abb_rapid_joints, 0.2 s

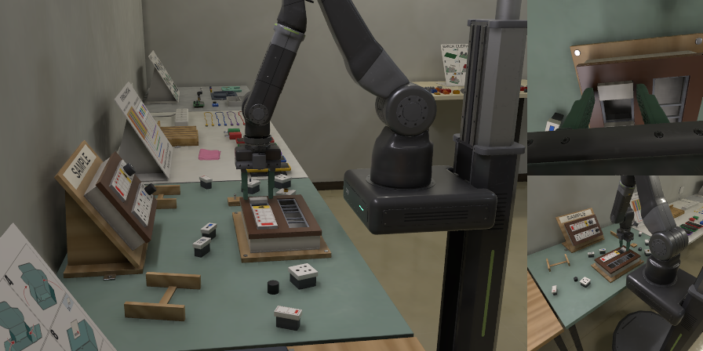R joints 4 43 115 1 22 86, 400 -88 78, 0 0 -100, -100 1 0, 53. Torso joints 506. Base. Camera 551 1292 544, -11 -95 -29, -99 12 -1
MoveAbsJ [4.0,43.0,115.1,0.6,21.8,85.8], vmax, fine, tool0;
g_MoveTo 52.9;
Set_torso [506.4];
Set_base [0.0,0.0,0.0];

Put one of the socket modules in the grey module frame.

MoveAbsJ [0.1,40.5,116.5,0.6,23.0,88.2], vmax, fine, tool0;
Set_base [-0.2,-0.1,0.0];
